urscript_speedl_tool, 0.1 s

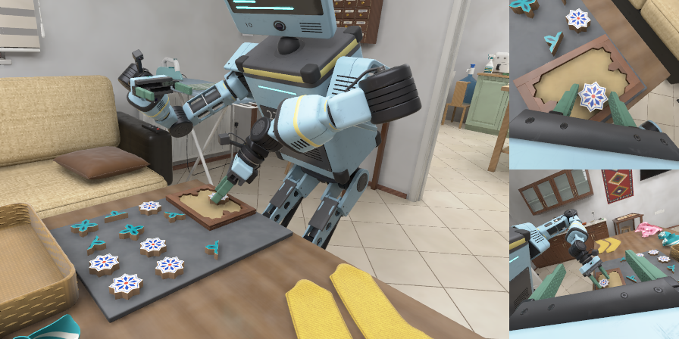R -224 159 989, 70 7 -71, -71 6 -70, 110. L -74 396 865, -59 81 2, 5 1 100, 56. Base. Camera 442, 2 35 94, 100 -6 0

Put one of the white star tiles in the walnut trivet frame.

speedl(in_tool([0.000, 0.000, 0.000, 0.00, 0.00, 0.00]), a=5) # right
rq_move(0) # right
speedl(in_tool([0.000, 0.000, 0.000, 0.00, 0.00, 0.00]), a=5) # left
rq_move(133) # left
set_base([0.000, 0.000, 0.00])
